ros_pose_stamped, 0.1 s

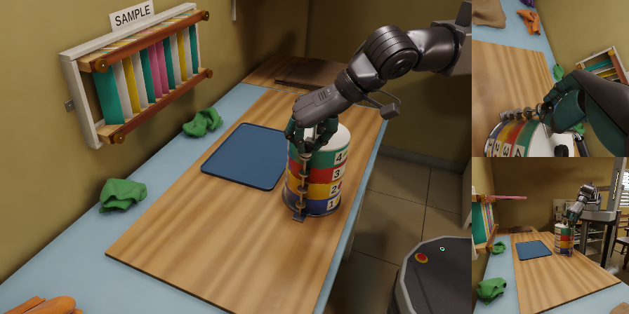R 735 213 225, 5 -24 -97, 98 19 0, 17, tips 17 31 121, 23 61 122, 6 64 122, -8 28 65, -17 31 57. Base. Camera 817 840 640, 8 -81 -58, -100 -9 -2
pose: {position: {x: 0.7347, y: 0.2125, z: 0.2245}, orientation: {x: 0.633, y: 0.765, z: -0.077, w: 0.094}}
gripper: {position: 0.0167}
thumb: {thumb_x: 0.0171, thumb_y: 0.0311, thumb_z: 0.1212}
index: {index_x: 0.0229, index_y: 0.0614, index_z: 0.1222}
middle: {middle_x: 0.0063, middle_y: 0.0642, middle_z: 0.1223}
ring: {ring_x: -0.0081, ring_y: 0.0283, ring_z: 0.0655}
little: {little_x: -0.0168, little_y: 0.0311, little_z: 0.0568}
base: {forward: 0.0000, left: 0.0000, turn_left: 0.000}

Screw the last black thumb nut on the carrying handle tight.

pose: {position: {x: 0.7345, y: 0.2102, z: 0.2235}, orientation: {x: 0.712, y: 0.691, z: -0.087, w: 0.086}}
gripper: {position: 0.0012}
thumb: {thumb_x: 0.0171, thumb_y: 0.0471, thumb_z: 0.1162}
index: {index_x: 0.0219, index_y: 0.0564, index_z: 0.1212}
middle: {middle_x: 0.0053, middle_y: 0.0552, middle_z: 0.1193}
ring: {ring_x: -0.0081, ring_y: 0.0281, ring_z: 0.0634}
little: {little_x: -0.0165, little_y: 0.0312, little_z: 0.0575}
base: {forward: 0.0000, left: -0.0001, turn_left: 0.000}
